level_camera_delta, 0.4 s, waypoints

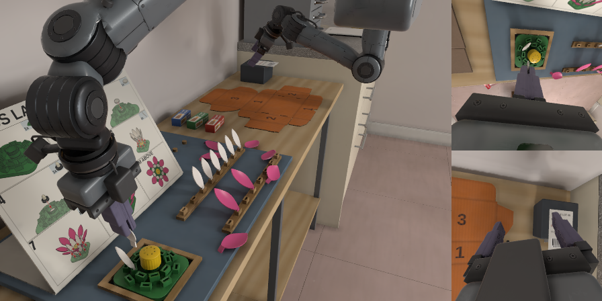R 112 380 1567, -48 79 39, 20 -33 92, 94. L -153 360 459, 12 97 21, 48 -25 84, 2. Base. Camera 512, 0 46 89, 100 0 0

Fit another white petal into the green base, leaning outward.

R500499500 L504542500500491500498 B500500500
